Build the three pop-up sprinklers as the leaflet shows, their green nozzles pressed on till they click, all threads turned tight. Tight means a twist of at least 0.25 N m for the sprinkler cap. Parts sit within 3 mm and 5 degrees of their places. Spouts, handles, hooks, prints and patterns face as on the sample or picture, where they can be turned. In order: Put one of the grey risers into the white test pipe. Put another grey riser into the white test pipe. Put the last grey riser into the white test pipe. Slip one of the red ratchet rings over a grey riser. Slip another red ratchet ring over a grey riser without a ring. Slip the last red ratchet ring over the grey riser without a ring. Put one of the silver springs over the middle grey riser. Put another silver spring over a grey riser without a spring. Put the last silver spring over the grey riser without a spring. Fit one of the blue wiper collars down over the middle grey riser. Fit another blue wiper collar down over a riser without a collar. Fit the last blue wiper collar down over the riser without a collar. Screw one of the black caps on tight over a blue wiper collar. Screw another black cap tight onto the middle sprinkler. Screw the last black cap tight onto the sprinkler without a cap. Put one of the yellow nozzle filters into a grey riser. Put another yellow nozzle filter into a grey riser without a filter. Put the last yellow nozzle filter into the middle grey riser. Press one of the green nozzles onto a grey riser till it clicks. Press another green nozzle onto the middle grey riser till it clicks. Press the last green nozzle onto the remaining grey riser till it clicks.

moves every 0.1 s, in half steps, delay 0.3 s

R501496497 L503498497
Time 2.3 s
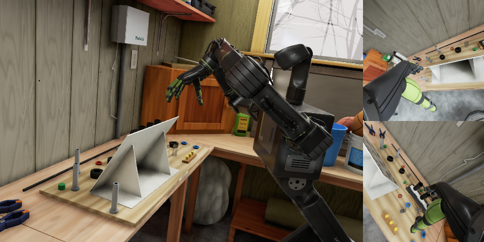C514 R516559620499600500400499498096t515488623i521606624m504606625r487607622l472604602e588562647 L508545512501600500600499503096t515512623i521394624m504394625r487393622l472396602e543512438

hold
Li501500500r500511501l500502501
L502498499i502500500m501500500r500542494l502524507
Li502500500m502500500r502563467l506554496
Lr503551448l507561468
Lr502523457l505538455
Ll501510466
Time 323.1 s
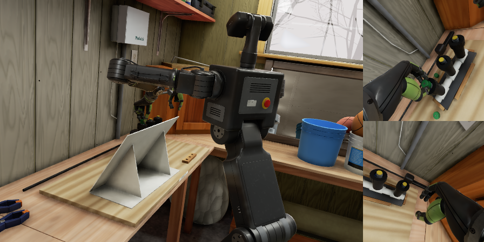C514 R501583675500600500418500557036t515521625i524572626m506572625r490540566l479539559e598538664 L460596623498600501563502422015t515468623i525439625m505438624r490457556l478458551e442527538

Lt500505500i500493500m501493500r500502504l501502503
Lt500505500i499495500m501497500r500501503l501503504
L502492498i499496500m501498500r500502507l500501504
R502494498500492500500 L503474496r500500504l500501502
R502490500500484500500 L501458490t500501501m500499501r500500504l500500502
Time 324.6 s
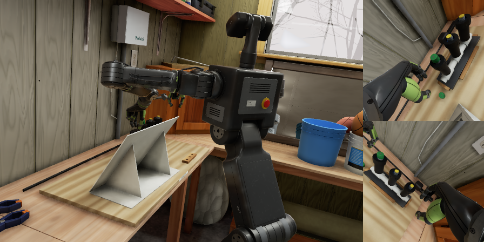C514 R501579675500600500401500516036t515521625i524572626m506572625r490540566l479539559e600538664 L455602602500600499563500423033t515477625i524430625m506430626r490460566l478460559e442530516

R502508498502472500500 L503574494500500500500e500528528
R504510501500480500500 L503554496e500522524
R504504501 L502528498e500512512
R504502499500496500500
hold
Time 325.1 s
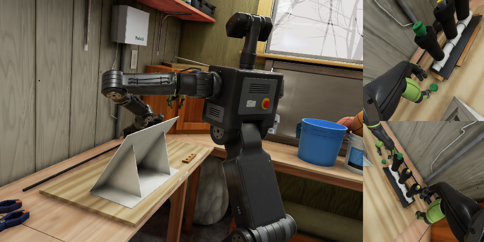C514 R501582676499600501401500485036t515521625i524572626m506572625r490540566l479539559e598541664 L454626597501600499563499422033t515477625i524430625m506430626r490460566l478461560e442539518

hold
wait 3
L502496500
hold
hold
hold
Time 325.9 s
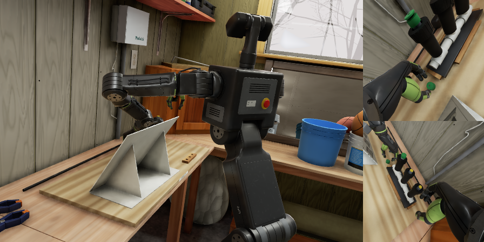C514 R501583676500600500402500480036t515521625i524572626m506572625r490540566l479539559e597542663 L454630597501600499563499423033t515477625i524430625m506430626r490460566l478461560e442540520

L504504499
L506512499
L504520499
L504522499
L502518500
L502512500
L502506498
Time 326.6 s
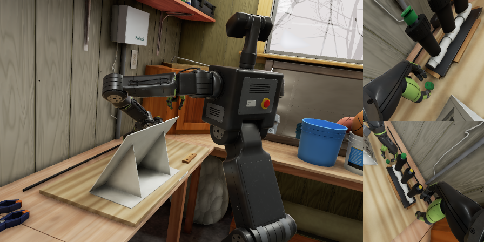C514 R501583676500600501402500480036t515521625i524572626m506572625r490540566l479539559e597542663 L455633597501600499563499423033t515477625i524430625m506430626r490460566l478461560e442542520

hold
hold
Lt500493500i500505501m501506500
Lt500488500i500511501m500512500
Lt500491500i500509500m500508500
Lt501494499i499503499m500503499r500500499l501500499
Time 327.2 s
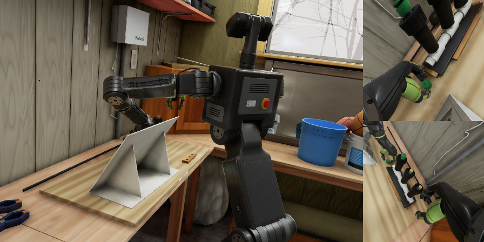C514 R501583676500600501402500480036t515521625i524572626m506572625r490540566l479539559e597542663 L455636597501600499563499423033t515477625i524430625m506430626r490460566l478461560e442544522

Lt501489496i499503498m500504497r500500497l501499498
R502498498 Lt502486495i499504498m500505497l501500497
Lt501490497m500505498r500500497l501500497
Lr500500497l501500497
Lt500492498r500500497
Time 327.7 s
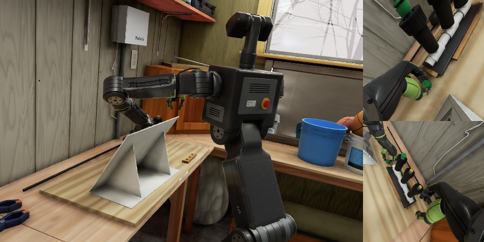C514 R501583676500600501402500480036t515521625i524572626m506572625r490540566l479539559e597542663 L455636597501600499563499423018t515469625i524436626m506437625r490460565l479461559e442544522

Lr500500497l500500498
Lr500500497l500500498
L502494500
L502470500i499504499r500499498l500499498
L500444502
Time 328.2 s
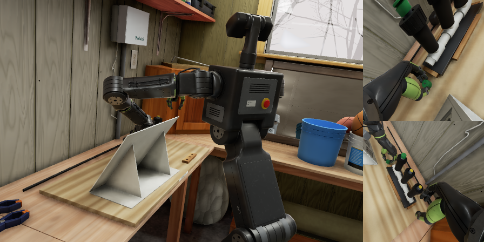C514 R501583676500600501402500480036t515521625i524572626m506572625r490540566l479539559e597542663 L455636597501600499563499423017t515469624i524436625m506437625r490460560l479461554e442544522

L500418502500502500500
L503400505498506500500r499499499l500499499e497452477
L504392511498508500500e499452482
L506394517500506500500t500489497i500505499m500506498r500499499l500499499e500460488
L509396524500506500500t500487496i499506498r500499499e498464498
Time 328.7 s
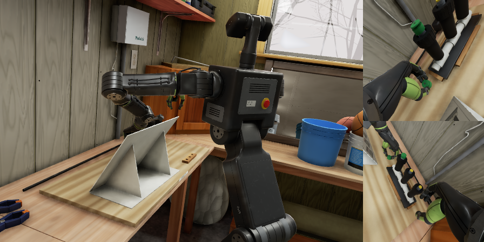C514 R501583676500600501402500480036t515521625i524572626m506572625r490540566l479539559e597542663 L455623598501600499562499422017t515469624i523436625m506437625r490459558l479460552e442539518

L511398532500508500500t500489497e500466510
L516402543500508500500t501491498i499504499m499505498r500499499e498466528
Re500496500 L521412552500508500500r500499499e497464544
L524422568500508500500
L526440581500506500500m500505498
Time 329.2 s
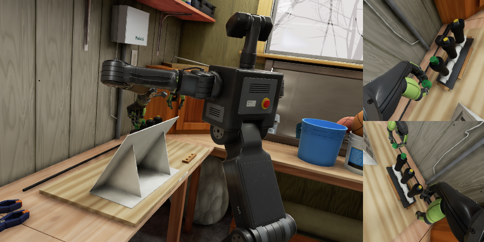C514 R501583676500600501402500480036t515521625i524572626m506572625r490540566l479539559e597542663 L456595605501600499557499418017t514469624i523436625m507436625r490458556l478459551e442528515

L531464592500506500500
L534484598500508500500
L534508596500508500500e519496604
L531526590502506500500e522504594
L524536570502506500500t500489496i499505498m500506497
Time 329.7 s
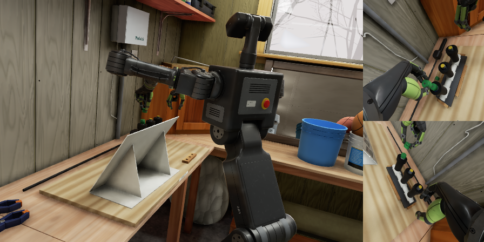C514 R501583676500600501402500480036t515521625i524572626m506572625r490540566l479539559e597541663 L462580626501600499551498414017t515469624i524436626m506437625r490457556l478459551e442519533

L517536549t501488496i499506498
L507524523t501487496m500507497
Lt501489497i500505499m500506498
Lt500492498i500504499m500505498
hold
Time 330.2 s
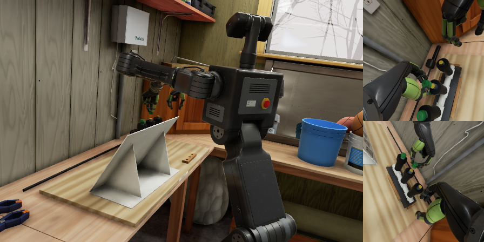C514 R502583676500600500402500480036t515521625i524572626m506572625r490540566l479539559e597541663 L469587646501600498546498411017t514468624i523436625m506437625r490457556l478459551e447521555

hold
hold
hold
hold
hold
L503502494502502502500
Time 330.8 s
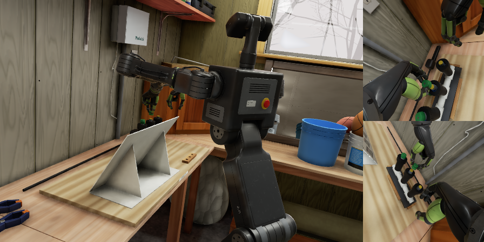C514 R502583676500600500402500480036t515521625i524572626m506572625r490540566l479539559e597541663 L468588646501600499547498412017t514469624i524436625m506437625r490457556l478459551e447522556

L505504493505502505500
L505512495503500505500
L503518496
L500518498
L502514500
L502510500
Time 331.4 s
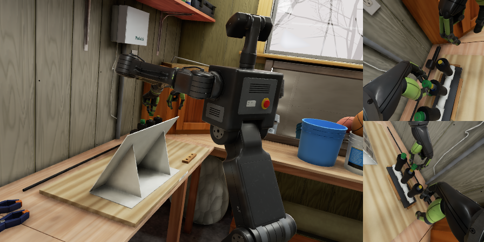C514 R501583676500600501402500480036t515521625i524572626m506572625r490540566l479539559e597541663 L469590645499600501546501411017t514469624i524436625m506437625r490457556l478459551e447523555

L502508498
L503508496
L503508496
L503508496t501491497
L501512496t502489497
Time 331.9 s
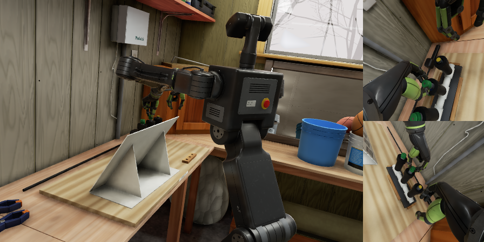C514 R501583676500600500402500480036t515521625i524572626m506572625r490540566l479539559e597541663 L469594645499600501546501411017t514469624i524436625m506437625r490457556l478459551e447525556

L501512496t502488497i499505499m500506498
L501512496t502487496m500507498
hold
Li499506498
hold
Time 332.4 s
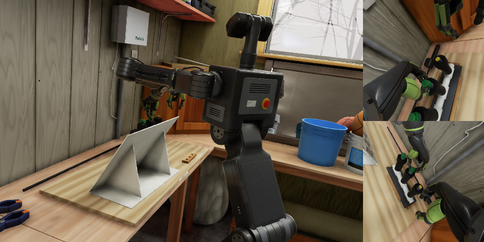C514 R502582676499600501402500480036t515521625i524572626m506572625r490540566l479539559e597541663 L469595645498600502546502411017t514468624i524436625m506437625r490457556l478459551e447526556

hold
L503512494t503478493i498510497m499511496r500500501l500500501
L503514494t504468486i497515495m499516493
L503518494t505468486
L501524492m500517492r499500499
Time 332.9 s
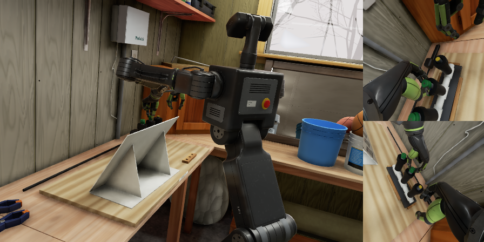C514 R502583676500600501402500480036t515521625i524572626m506572625r490540566l479539559e597541663 L469595645498600502546502411017t514468624i524437625m506437625r490457556l478459551e447526556

L501526492i498516494l500500499
L503530492
L503534492
L503534490e501512504
Le503508507
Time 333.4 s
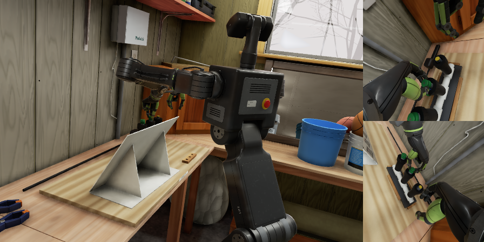C514 R502582676499600501402500480036t515521625i524572626m506572625r490540566l479539559e597541663 L469596645498600502546503411015t514467623i524437625m506436625r490457556l478459551e447527556

hold
hold
hold
L501528492
L501522494
